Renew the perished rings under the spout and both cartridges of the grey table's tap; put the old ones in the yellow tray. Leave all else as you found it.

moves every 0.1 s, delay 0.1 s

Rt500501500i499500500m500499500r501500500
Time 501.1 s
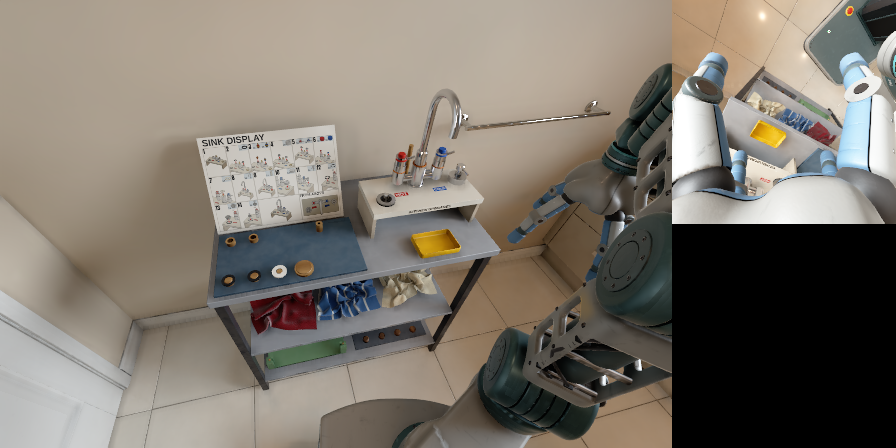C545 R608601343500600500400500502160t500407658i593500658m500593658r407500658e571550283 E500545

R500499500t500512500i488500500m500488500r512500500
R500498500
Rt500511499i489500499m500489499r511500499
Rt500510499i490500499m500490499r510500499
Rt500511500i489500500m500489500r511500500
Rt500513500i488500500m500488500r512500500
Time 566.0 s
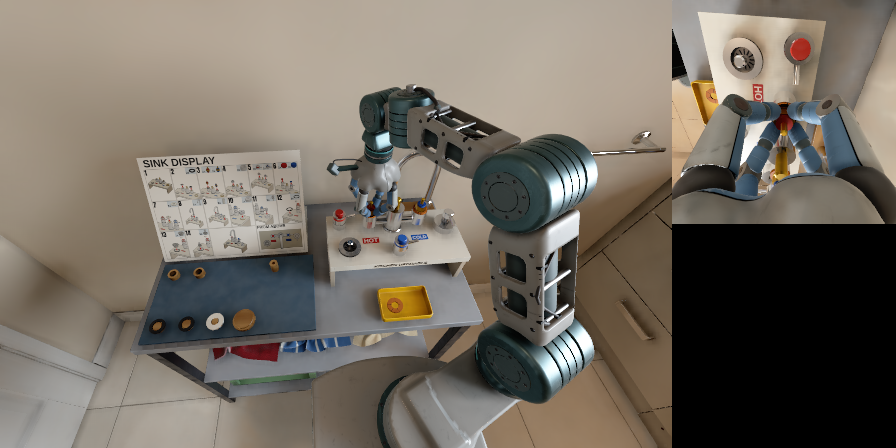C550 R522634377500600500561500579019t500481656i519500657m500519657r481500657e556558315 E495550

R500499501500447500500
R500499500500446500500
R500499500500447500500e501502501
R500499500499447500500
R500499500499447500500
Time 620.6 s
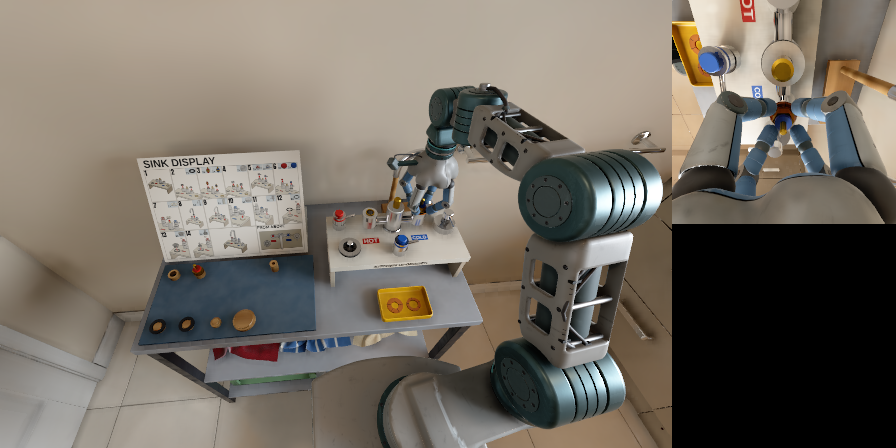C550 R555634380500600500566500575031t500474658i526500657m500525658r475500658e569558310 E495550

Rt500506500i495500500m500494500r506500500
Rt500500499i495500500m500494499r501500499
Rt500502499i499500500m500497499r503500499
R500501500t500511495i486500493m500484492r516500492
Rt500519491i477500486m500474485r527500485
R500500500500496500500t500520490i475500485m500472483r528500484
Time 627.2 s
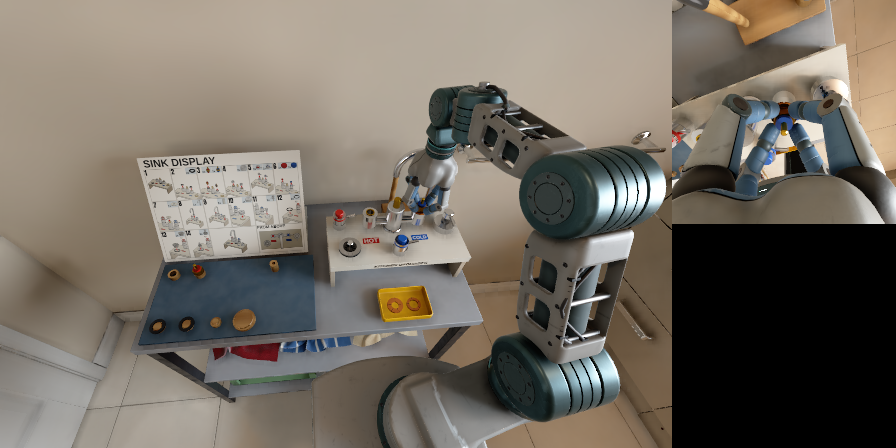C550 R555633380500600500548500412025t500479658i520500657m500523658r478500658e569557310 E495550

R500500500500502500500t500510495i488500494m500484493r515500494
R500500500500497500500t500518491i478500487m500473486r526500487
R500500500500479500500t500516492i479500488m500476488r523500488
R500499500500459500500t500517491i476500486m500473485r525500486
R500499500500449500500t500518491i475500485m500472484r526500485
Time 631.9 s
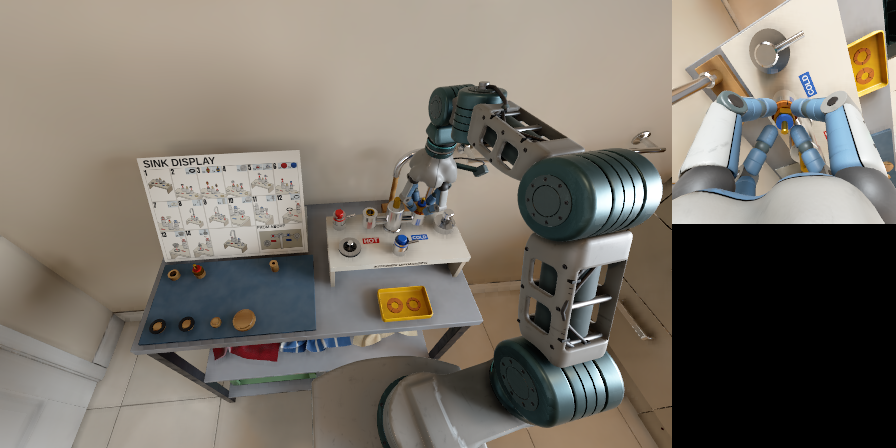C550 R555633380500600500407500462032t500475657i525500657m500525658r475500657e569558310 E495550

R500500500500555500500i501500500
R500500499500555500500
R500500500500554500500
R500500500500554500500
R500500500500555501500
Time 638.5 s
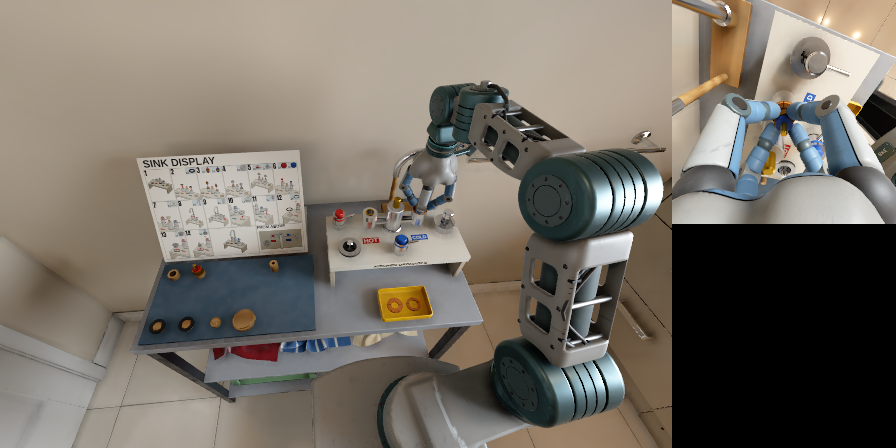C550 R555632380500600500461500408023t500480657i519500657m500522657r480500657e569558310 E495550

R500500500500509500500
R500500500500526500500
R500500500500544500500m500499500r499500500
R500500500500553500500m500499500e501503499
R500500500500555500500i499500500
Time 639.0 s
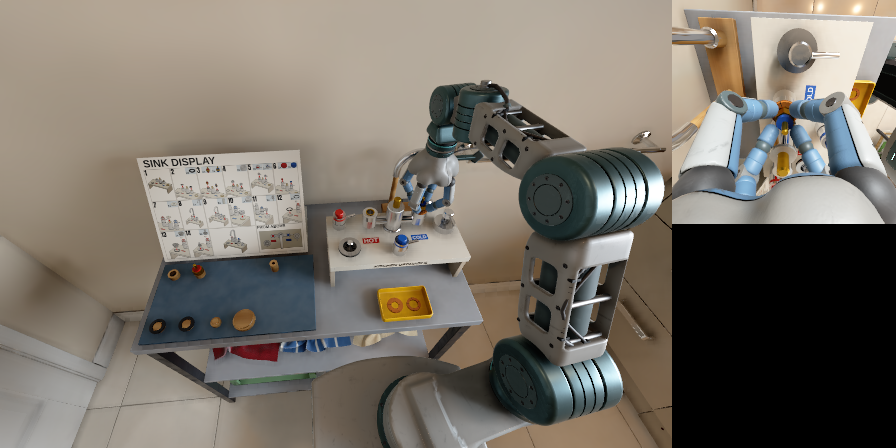C550 R555632380500600500430500429028t500477656i523500656m500524656r477500656e569557310 E495550

R500500500500555500500
R500500500500555500500t500500501i501500501m500501501r498500501
R500500500499555500500t500499501i503500501
R500500500500555500500
R500500500500555500500r499500500e500502501
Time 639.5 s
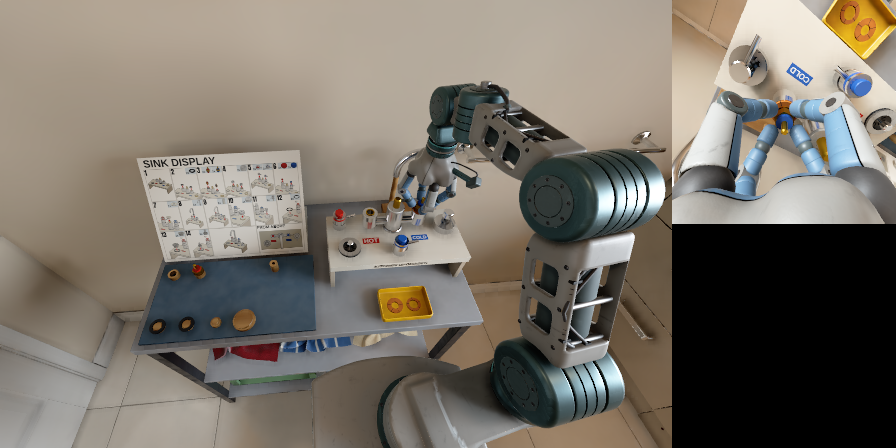C550 R555632380500600500402500521029t500477656i523500657m500524657r476500657e569558310 E495550

R500500500500555500500t500499500m500501500r499500500
R501500499500555500500t500498501i501500500
R500500500500555500500
R500500500500555500500
R500500500500555501500e502503500
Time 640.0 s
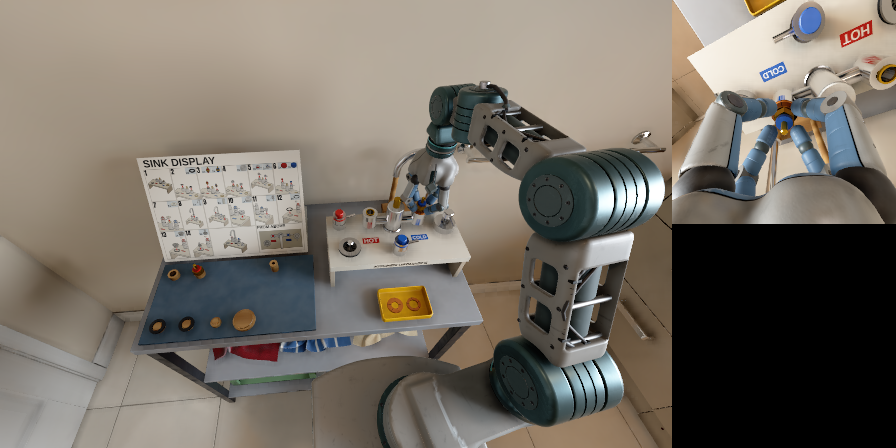C550 R555633380500600500457500590031t500475657i525500657m500525657r475500657e569557309 E495550

R500500501500555501500
R500500500500555500500
R500500500500555500500
R500500500500555500500
R500500499500554500500
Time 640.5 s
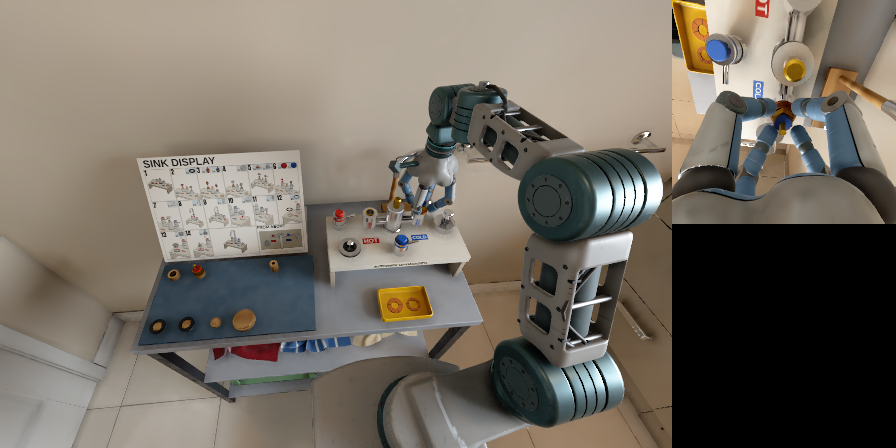C550 R555633380500600500561500579032t500474658i526500657m500526657r475500657e569558310 E495550

R500500500500554500500e501502498
R500499500500555500500
R501499500500555500500
R500500501500555500500
R499501500500555500500
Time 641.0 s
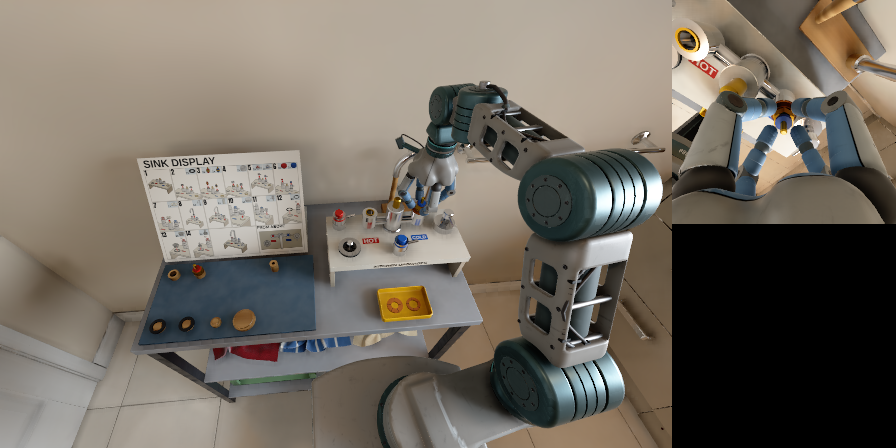C550 R555633380500600500600500491032t500474658i526500657m500526657r475500657e569558310 E495550

R500500499500555500500
R500499500501552500500t500505500i495500500m500496500r505500500e500502500
R500500501500535500500
R500500500500517500500t500505500i495500500m500496500
R500500500500507500500t500505500i495500500m500495500r505500500
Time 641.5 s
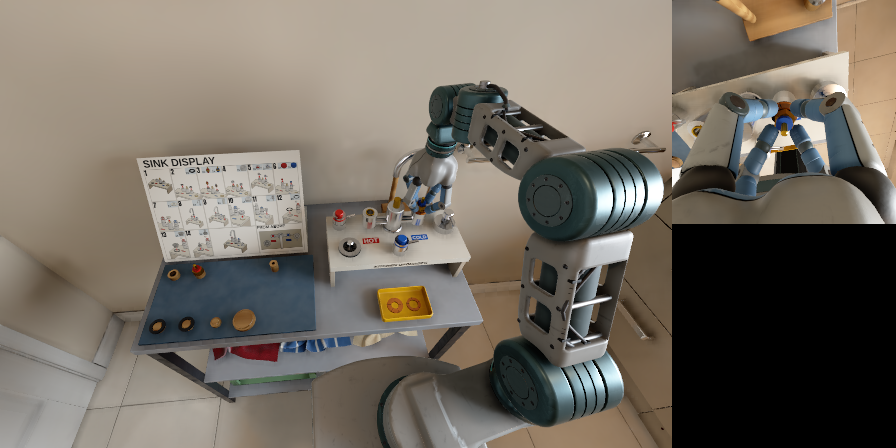C550 R555632380500600500555500416027t500478658i523500657m500523657r478500657e569558310 E495550

R500500500500504500500t500506500i495500500m500499500r499500500
R500500500500503500500t500501500i498500500m500501500r499500500
R500500500500503500500t500509495i487500493m500486493r515500493
Rt500516491i477500486m500474486r527500486
R500500499500497500500t500517490i475500485m500472485r528500484
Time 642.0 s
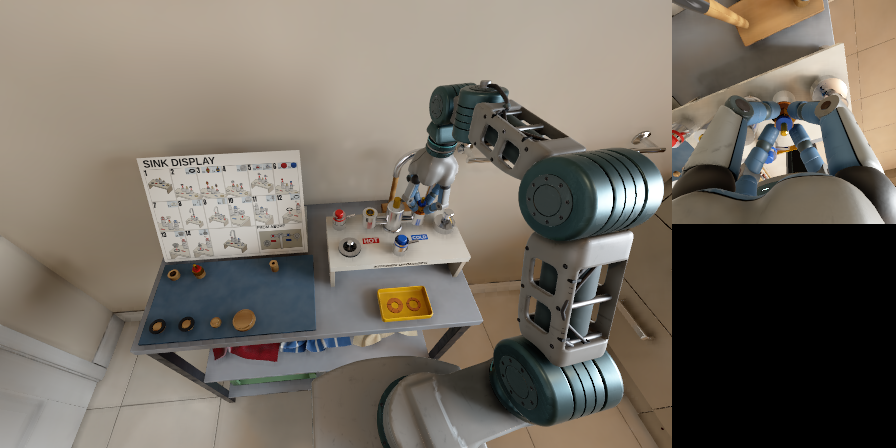C550 R555632380500600500547500412024t500481658i519500658m500523658r477500658e569558310 E495550

R500500499500479500500m500474486
R500499500500459500500r526500485
R500499500500449500500t500518489i473500482m500472483r529500482
R500499500500447500500t500520488i469500480m500469480r532500479
R501499500500447500500t500522486i467500477m500466477r535500476
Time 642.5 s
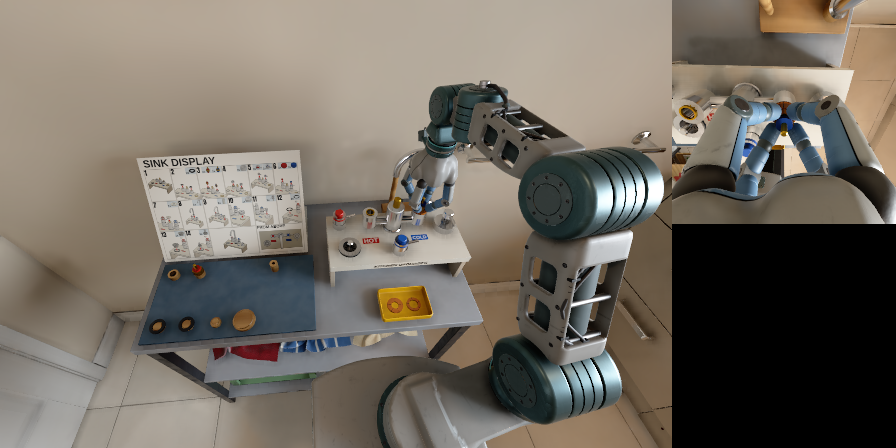C550 R555633380500600500583500444019t500482657i518500657m500520657r480500657e569557310 E495550

R501498500500447500500e501502498
R501498500500447500500t500522487
R501498500501447500500
R501498500500447501500
R501498500500447501500
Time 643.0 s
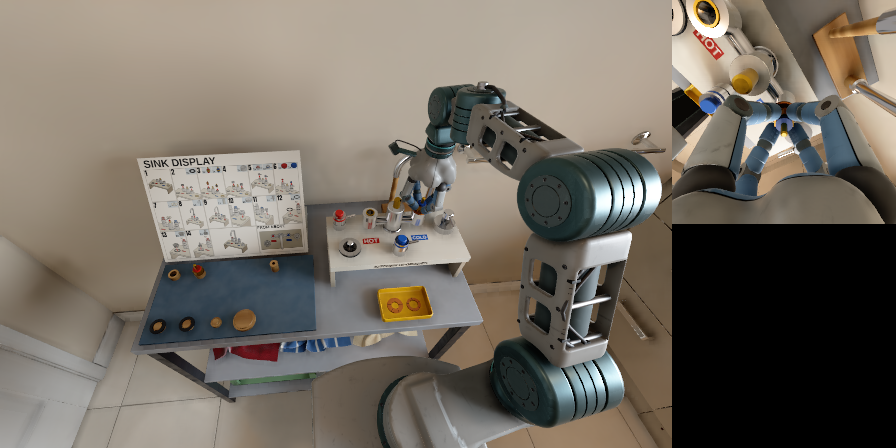C550 R555633380501600500593499537019t500482656i518500657m500520657r480500657e569558309 E495550

R501498501500447500500
R501498501500447500500e500502501
R501498501500447500500
R501497501500447500500
R501497501500447500500
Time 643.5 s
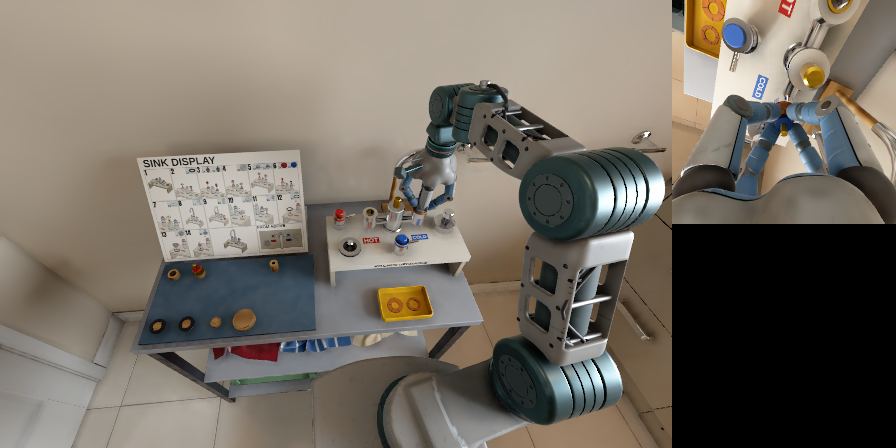C550 R555632379500600500522500598019t500482656i518500657m500520657r480500657e569557310 E495550

R501497502500447500500e501503499
R501497502500447500500
R501497502501447500500
R500497502500447500500
R500497502500448500500
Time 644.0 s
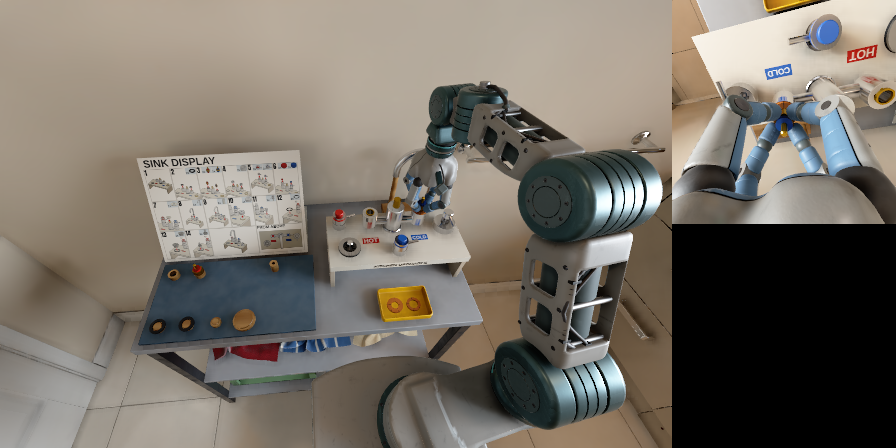C550 R555632379500600500432500573019t500482656i518500657m500520657r480500657e569558309 E495550

R500497502500447500500
R500497502501447500500e500502499
R500497501501447500500
R499496501500447500500
R499496501500447500500
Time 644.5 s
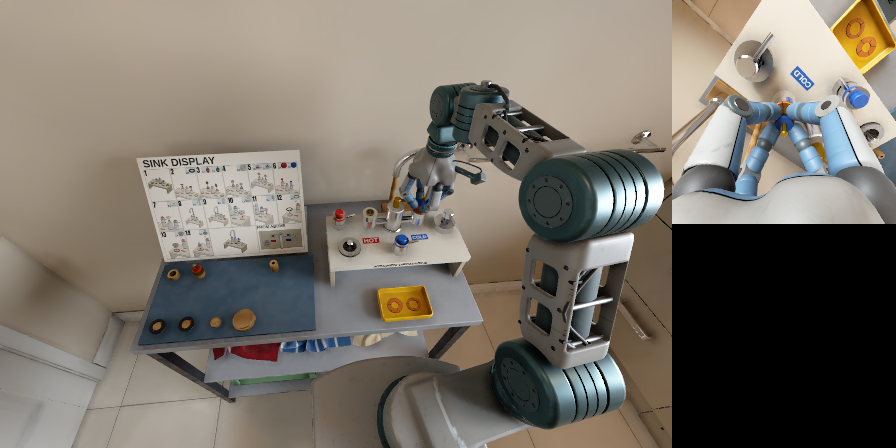C550 R555632379500600500400500495019t500482656i518500657m500520657r480500657e569558309 E495550

R499496501501447500500
R499497500501447500500
R500500500500450500500e500502501
R500500500500468500500
R500500500500488500500
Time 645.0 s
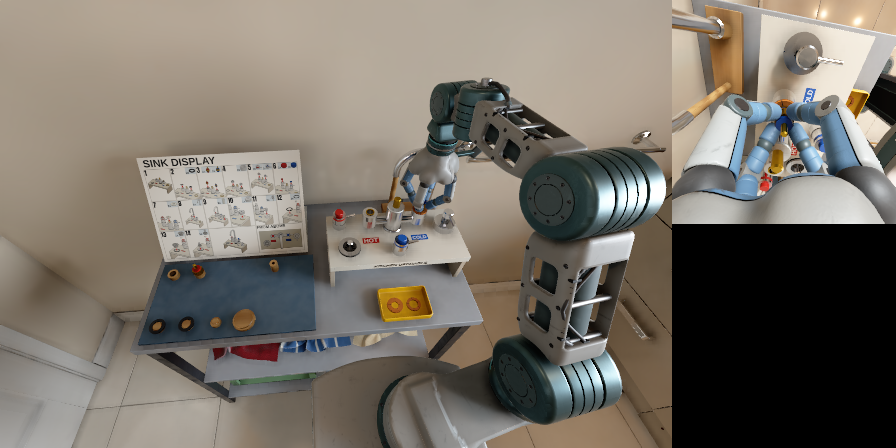C550 R555631380500600500455500411019t500482656i518500657m500520657r480500657e569558309 E495550

hold
Rt500517492i473501483m499472484r529501483
R500498500t500515493i476501485m499475486r526501485
R499489500i476501485m499475486r526501485
R498479500500501500500i476501485m499475486r526501485
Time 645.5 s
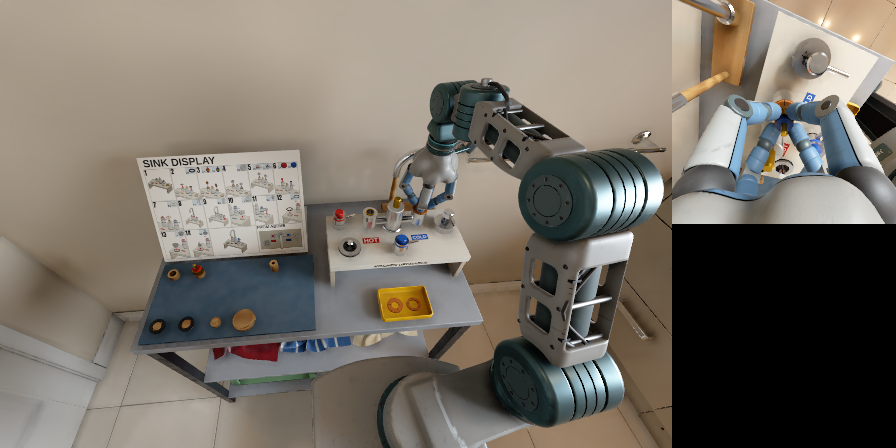C550 R555631380500600500465500407019t500482657i518500657m500520657r480500657e569558310 E495550

R493471498500504500500i475501485m499475486r526501485
R487467497500508500500t500516491i474501483m499473484r528501483
R472472495500512500500t500519490i471501481m499470482r531501481
R457480494500515500500t500521488i468501478m499467479r534501478
R447490492499517500500t500522487i466501476m499466477r535501476
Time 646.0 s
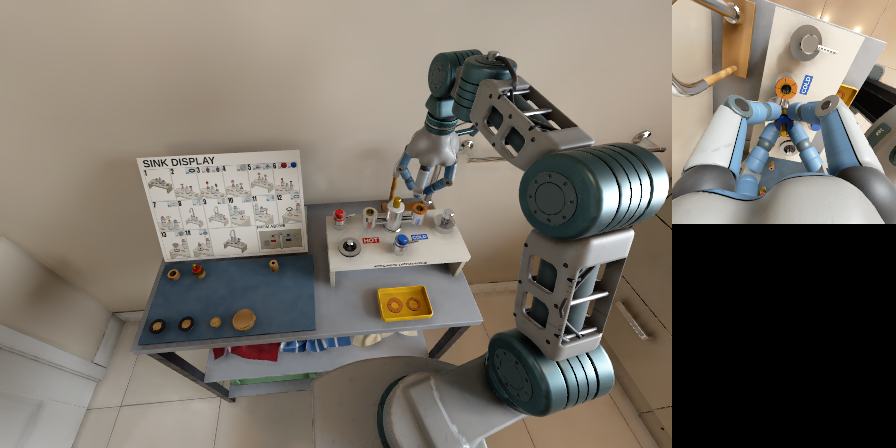C550 R548617379500600500454500411019t500482657i518500657m500520657r480500657e567555309 E495550

R444498491499517500500i466501476m499466477r535501476
R445505492500517500500i467501476m498466477r535501476
R445509491500518500500i467501477m498466477r535501476
R445512491500518500500i467501477m498466477r535501476
R446514491500517500500i467501477m498466477r535501476
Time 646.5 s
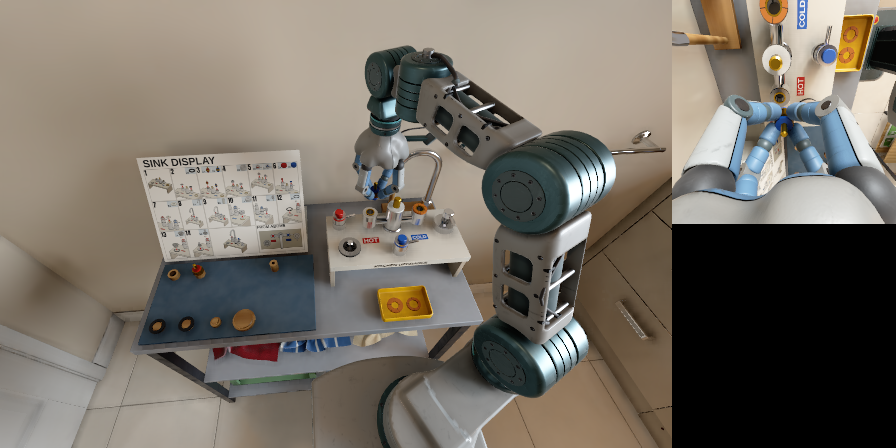C550 R520617375500600500429500430019t500483657i518500657m500520657r480500657e556555312 E495550

R446515492500517500500i467501477m498466477r535501476
R446515491500518501500i467501477m498466477r535501476e471516512
R446515492500518501500t500521488i467501477m498466477r535501476
R448516491500518501500i467501477m498466477r535501476
R446516492500517501500i467501477m498466477r535501476
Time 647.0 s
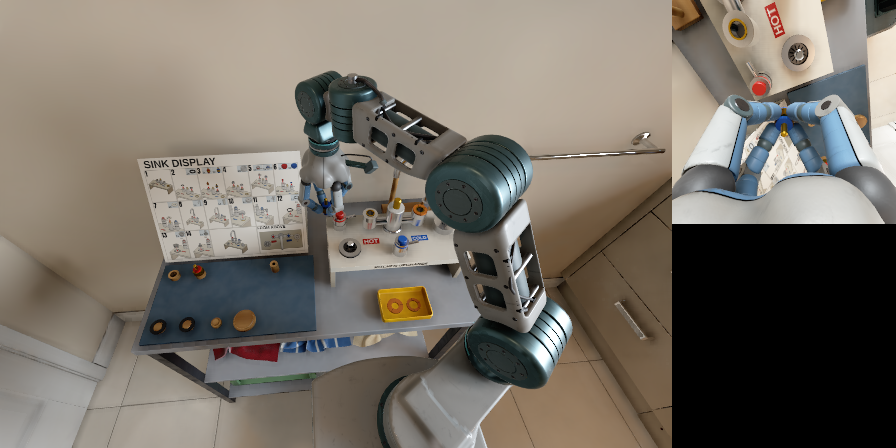C550 R494624371501600500411500453019t500483657i518500657m500520657r480500657e541561319 E495550

R446516492500517500500i467501477m498466477r536501476
R446515491500518500500i467501477m498466477r536501476
R446515491500518501500i467501477m498466477r536501476e463517511
R446515492501518501500i467501477m498466477r536501476e462519509
R447515491501518501500i467501477m498466477r536501476
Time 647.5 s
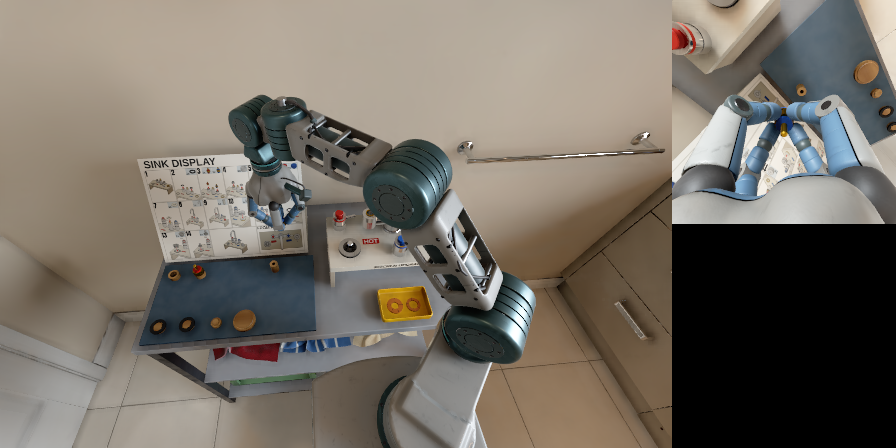C550 R462634366501600499401500487019t500482657i518500657m500520657r480500657e522568326 E495550

R446516491500518500500i467501477m498466477r536501476
R446516491500517500500i467501477m498466477r536501476
R446516492501517501500i467501477m498466477r536501476
R446515491501518501500i467501477m498466477r536501476
R447515491500518501500i467501477m498466477r536501476
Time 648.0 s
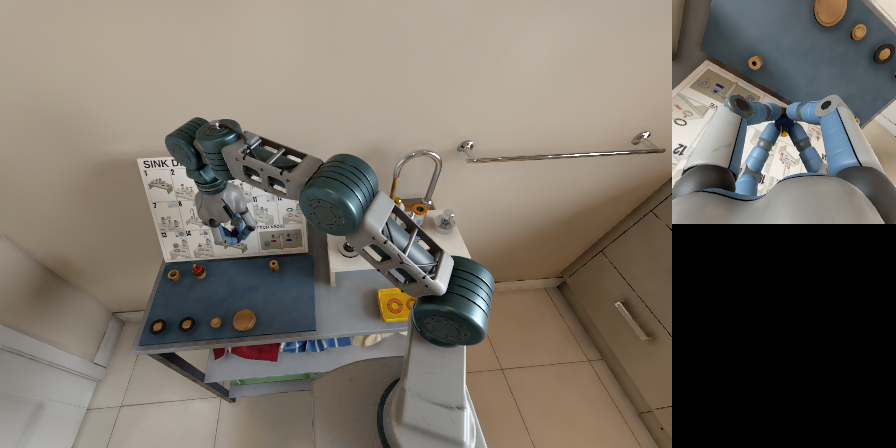C550 R434642362501600500402501519019t500482657i518500657m500520657r480500657e498577330 E495550

R446516492500517501500i467501477m498466477r536501476
R446516492501517501500i467501477m498466477r536501476
R447515491501517501500i467501477m498466477r536501476
R450514492501517501500t499521488i467501477m498466477r536501476e451517490
R455514493500515501500t499521488i467501477m498466477r536501475e455513489
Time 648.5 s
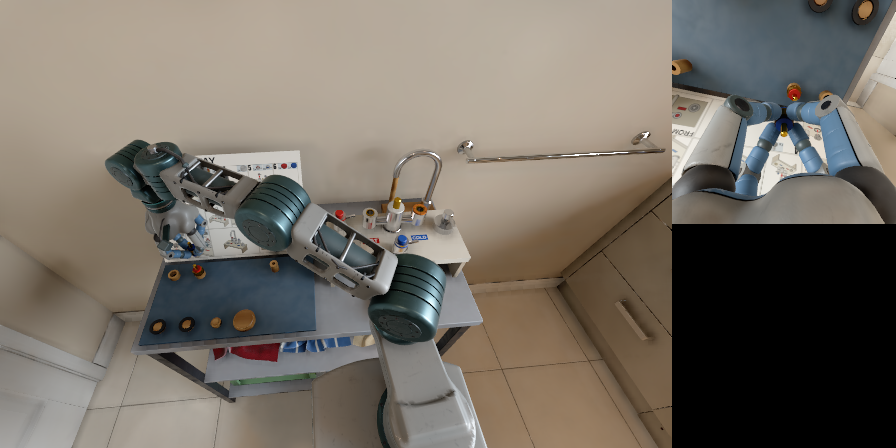C550 R408649358500600500412501547019t500482657i518500657m500520657r480500657e471588330 E495550

R463513494500512500500t499521488i467501477m498466477r536501475e460514488
R470512496501508500500t499521488i467501477m498466477r536501475e468516486
R481512498501505501500t499521488i467501477m497466477r536501475e478510490
R490514499t499521488i467501477m497466477r536501475
R497508501t499521488i467501477m497466477r536501475
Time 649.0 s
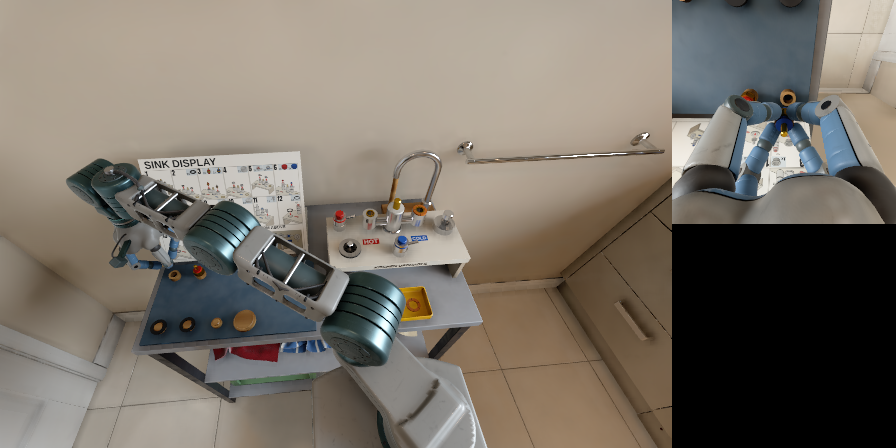C550 R387658355501600499424501565019t500482657i518500657m500520657r480500657e452596325 E495550

R499501501t499521488i467501477m497466477r536501475
Rt499521488i467501477m497466477r536501475
R500500500t499521488i467501477m497466477r536501475
R500501500t499521488i467501477m497465477r536501475
R500507500t499521488i467501477m497465477r536501475
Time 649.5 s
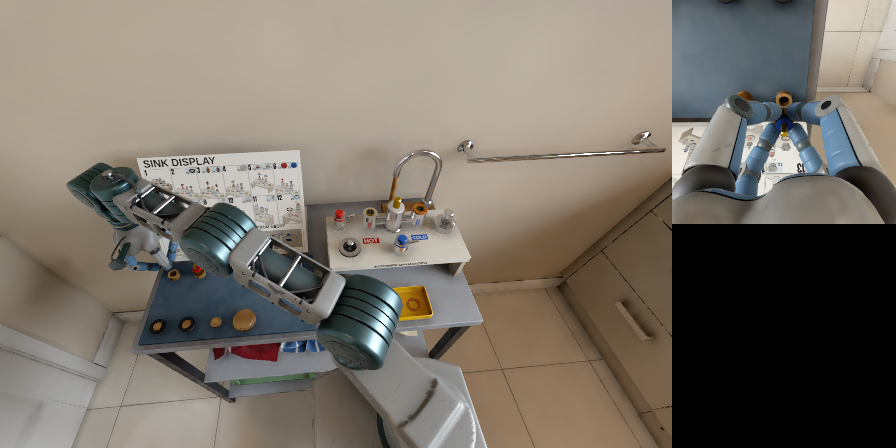C550 R386659355500600500425500566019t500482657i518500657m500520657r480500657e451596324 E495550

R500514500t499521488i467501477m497465477r536501475
R500517500t499521488i467501477m497465477r536501475
R500517500t499521488i467501477m497465477r536501475
R500515500t499521488i467501477m497465477r536501475
R500513500t499520488i467501477m497465477r536501475
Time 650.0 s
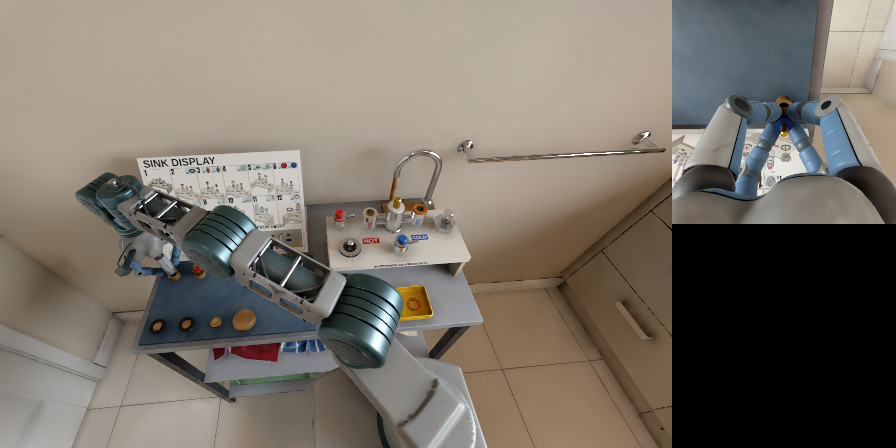C550 R386666355500600500425500566019t500482657i518500657m500520657r480500657e451598324 E495550

R500511500i467501477m497465477r536501475
R500509500i467501477m497465477r536501475
Ri467501477m497465477r536501475
Rt499520489i467501477m497465477r536501475
Rt499520489i467501477m497465477r536501475
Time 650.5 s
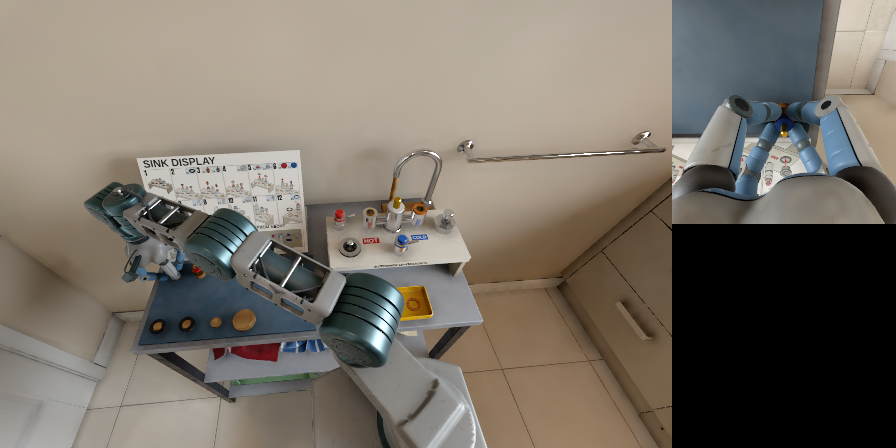C550 R386671355500600500425500566019t500482656i518500657m500520657r480500657e451600325 E495550

R500500500t499520489i467501477m497465477r536501475
Rt499516492i474501484m498473484r528501483
Rt500505497i491500495m499490495r510500495
Rt500499500i501500500m500501500r499500500
Rt500497500i503500500m500503500r497500500
Rt500495500i505500500m500505500r495500500
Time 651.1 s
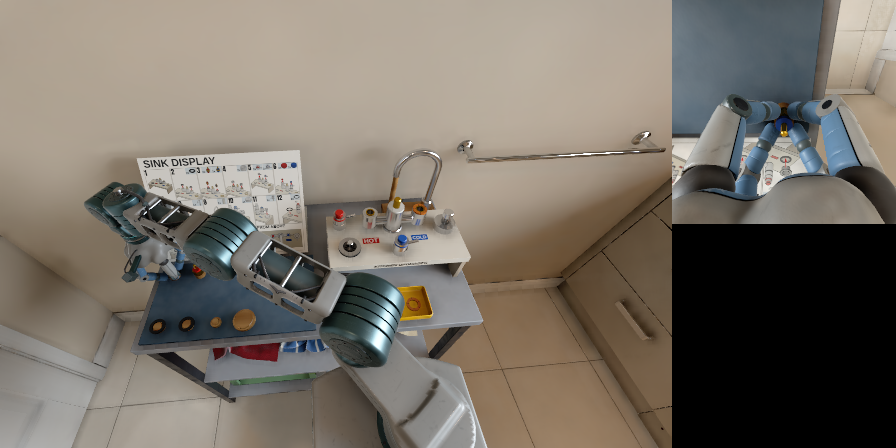C550 R386671355500600500425500566022t500481657i519500657m500522657r479500657e451600325 E495550

Rt500491500i509500500m500508500r492500500
hold
Rm500503500r496500500
Rt500499500r499500500
hold
R501500500
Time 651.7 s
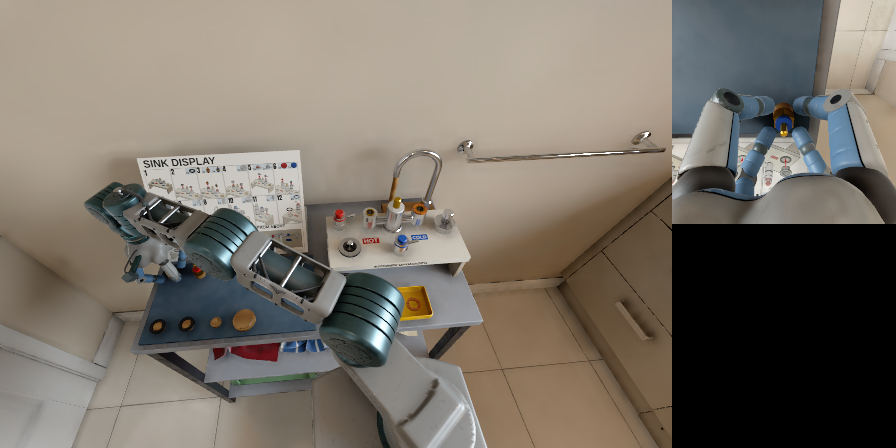C550 R386671355500600500425500566039t500471657i528500657m500529657r471500657e451600325 E495550

hold
hold
R500491500
R500481500t500493500i507500500m500507500r494500500
R500472498
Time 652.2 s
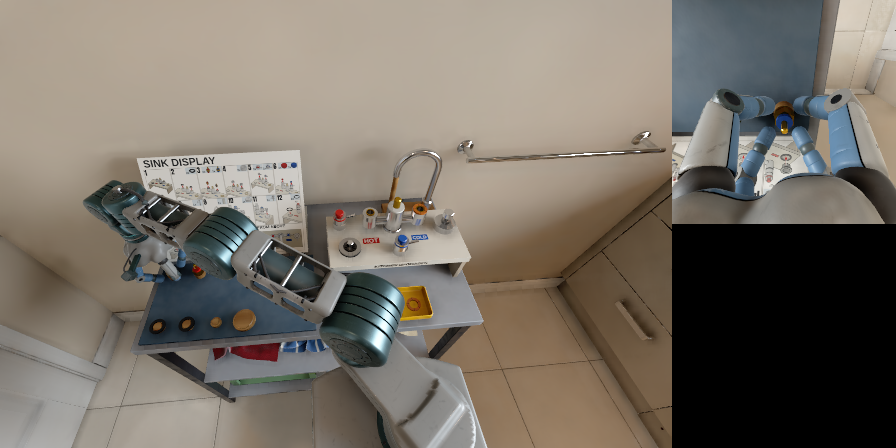C550 R386669355500600500425500566038t500472657i529500657m500529657r471500657e451599324 E495550

R501470494
R502477480r497500500
R504488464
R505497454e513481484
R505502452
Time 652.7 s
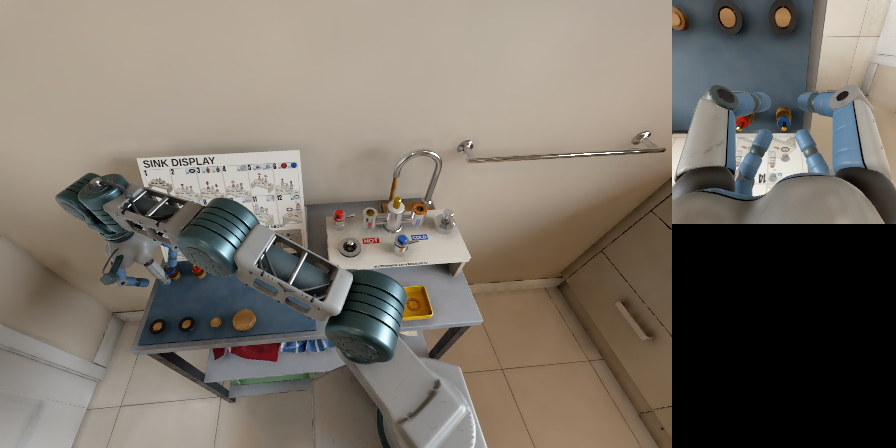C550 R387658344500600500425500566052t500465657i536500657m500535657r465500657e454590321 E495550

R504505455
R504506459
R504506466
R503506473
R502508482
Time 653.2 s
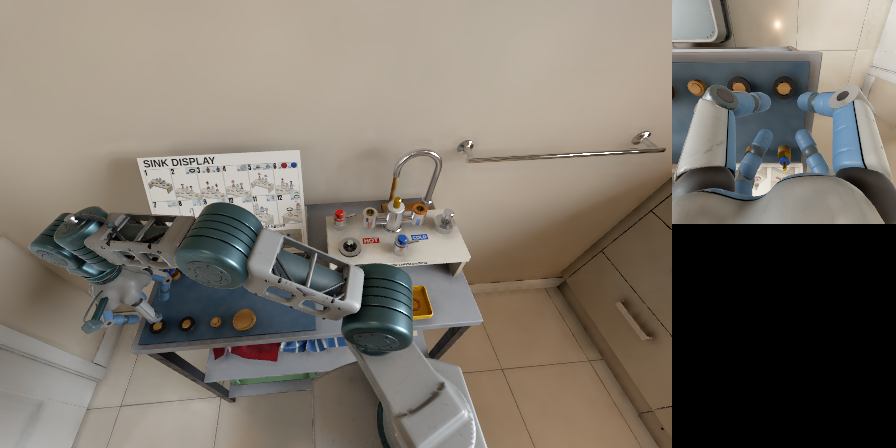C550 R388661323500600500425500566052t500465657i536500657m500535657r464500657e458583312 E495550

R501510490
R501507497
hold
R500500500
hold
R500501500
R500507500
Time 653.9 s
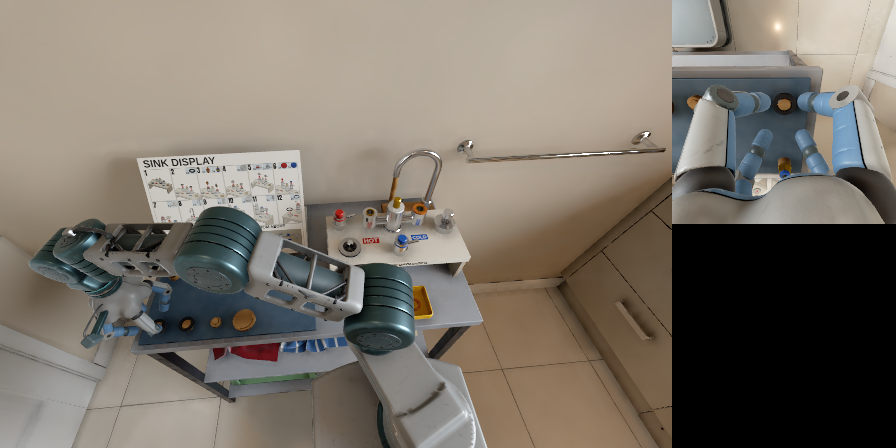C550 R389664319500600500425500566052t500465657i536500657m500535657r464500657e459583310 E495550

R500514500
R500518499
R500518499
R501516499500499500500
R501513500
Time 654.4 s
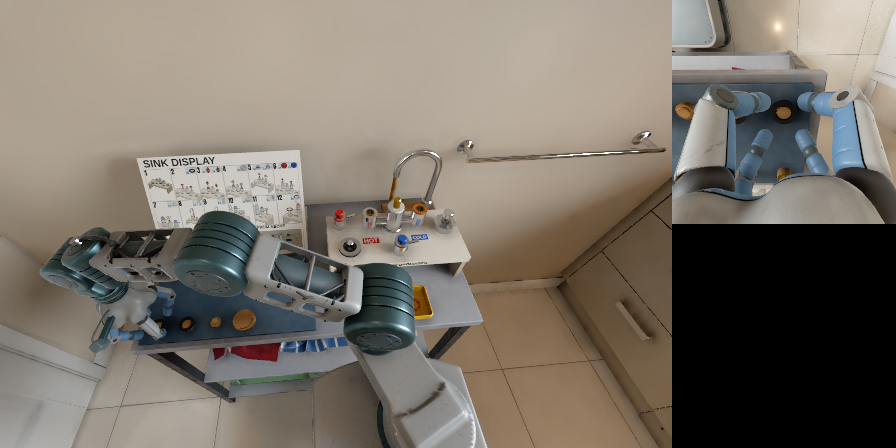C550 R388670319500600500425500566052t500465657i536500657m500536657r464500657e457586310 E495550

R500507500
hold
hold
Rt500504500i496500500m500496500r505500500
hold
Ri496500500m500496500r505500500
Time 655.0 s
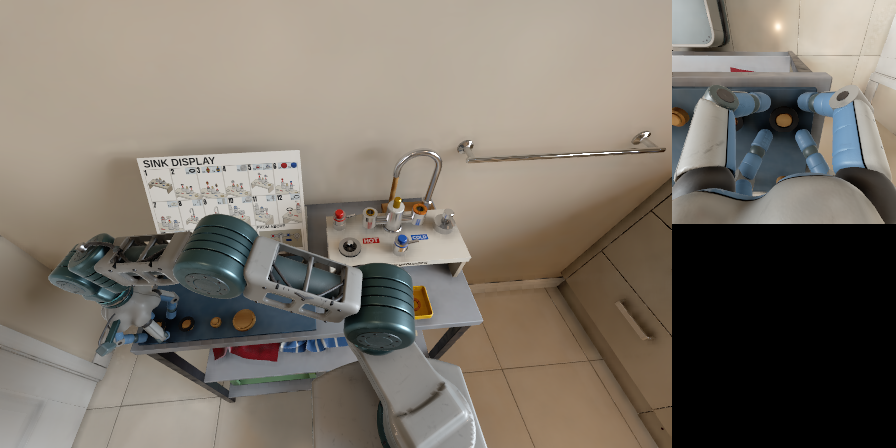C550 R388675319500600500424500565051t500465657i535500657m500535657r465500657e457587310 E495550

Rt500504500i496500500m500496500r505500500
Rt500504500i496500500m500496500r505500500
Ri496500500m500496500r505500500
Rt500504500i496500500m500496500r505500500
Rt500504500i496500500m500496500r505500500
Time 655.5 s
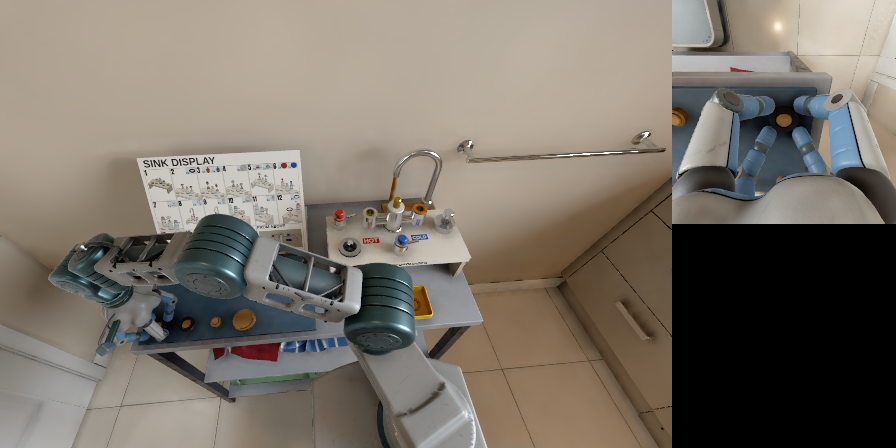C550 R389675319500600500424500565038t500472657i529500657m500529657r473500657e457587310 E495550

Ri501500500m500496500r501500500
Rt500501500i498500500m500498500r503500499
Rt500504498i492500497m500493497r508500496
Rt500507497i486500495m500488495r513500494
Rt500508496i485500494m500486494r515500493
Rm500487494r514500494
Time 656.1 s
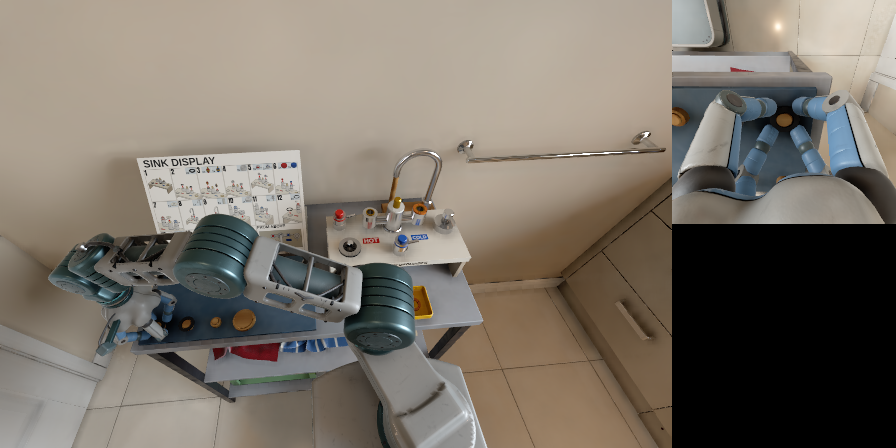C550 R389675319500600500424500565032t500474657i527500657m500526657r476500657e457587310 E495550

hold
hold
R502490501r513500495
R504481502500501500500
R513476506500504500500
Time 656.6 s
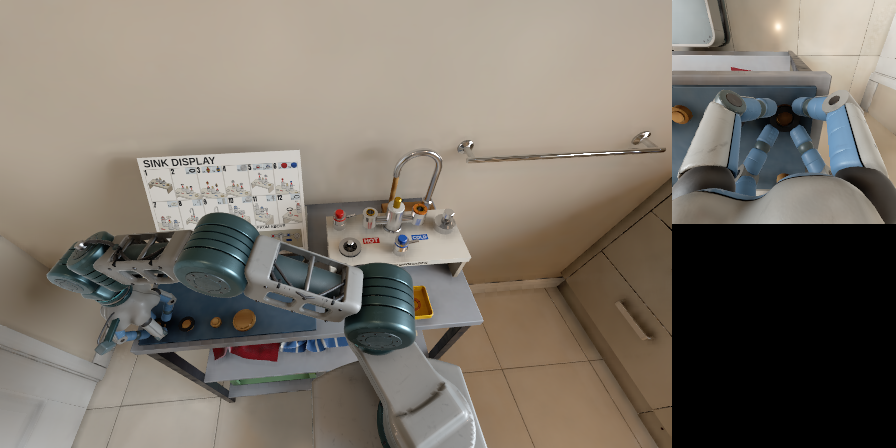C550 R389672319500600500424500565032t500475656i527500657m500525657r476500657e457587310 E495550

R523478510500507500500
R534481516500511500500e532480511
R541483519500514500500
R546484521500516499500
R547484521499516499500
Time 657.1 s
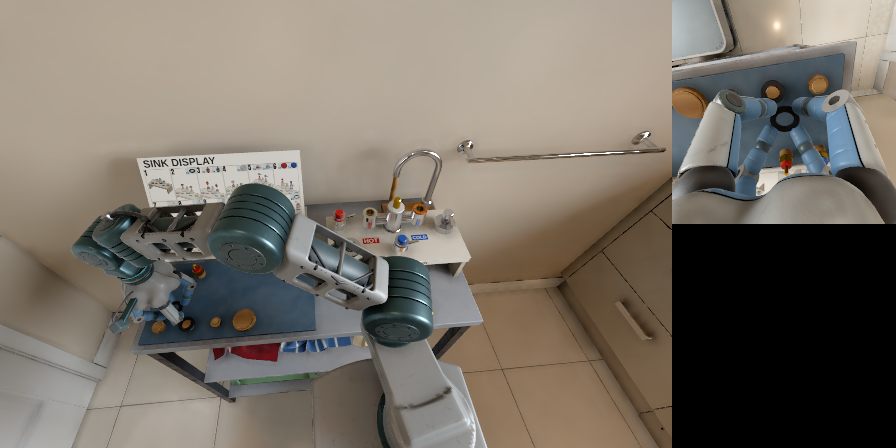C550 R402663325499600500435499576032t500475656i527500657m500525657r476500657e471576314 E495550

R548484521499517499500
R548483522500517499500
R548483522500517499500
R548484522500517499500
R548484522499517500500
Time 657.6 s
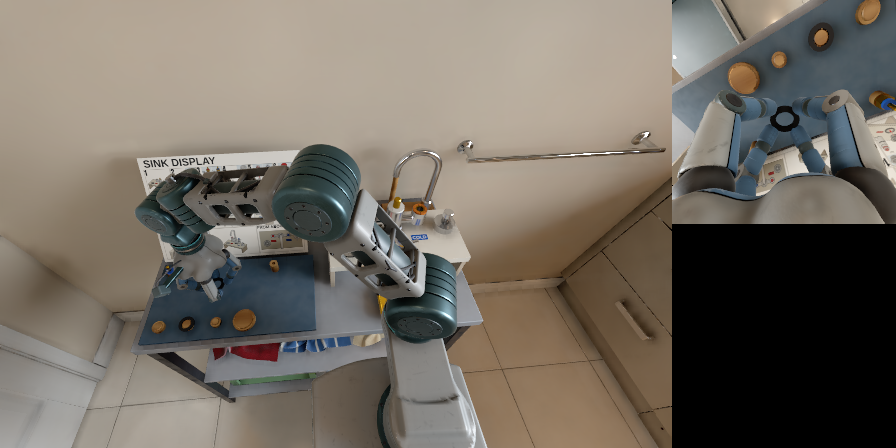C550 R430653337500600501464499593032t500475656i527500657m500525657r476500657e493564318 E495550

R548483522499517500500
R548483521500517499500
R548484521500517499500
R548484522500517499500
R548484522500517499500
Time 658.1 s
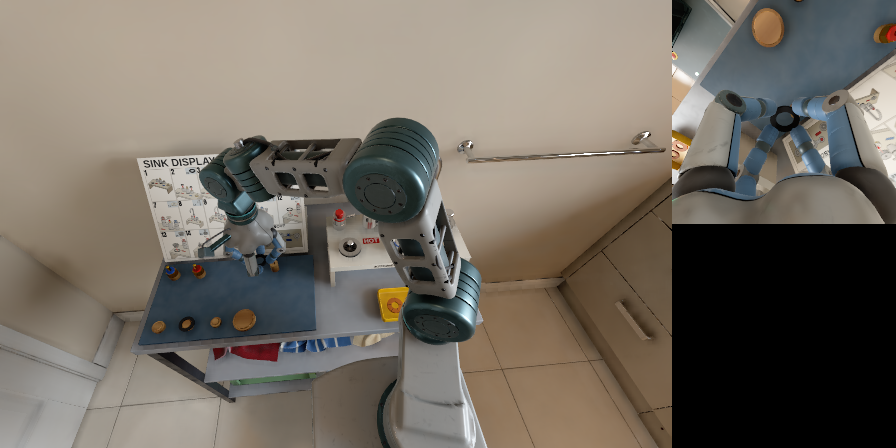C550 R456645348499600500495500600032t500475656i527500657m500525657r476500657e516556319 E495550

R547484522499517499500
R547484522499516499500
R548484522500516499500i485500493m501488494
R548484522500517500500m501488494
R548485521500517500500m501488495e530499495
